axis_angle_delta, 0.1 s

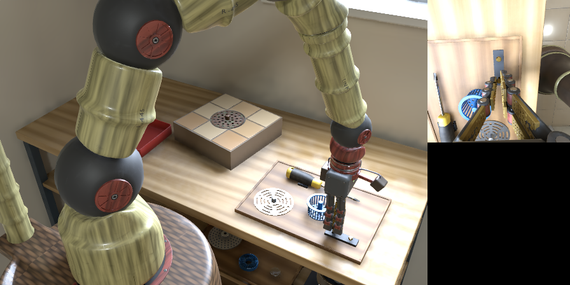R 508 -219 48, 1 0 -100, -100 -2 -1, 8. Base. Camera -290 -450 849, 66 48 -57, 57 -82 -3

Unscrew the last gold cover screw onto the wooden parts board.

position: 0.0 0.0 -0.2; gripper: 0.6
base: 0.0 0.0 0.0
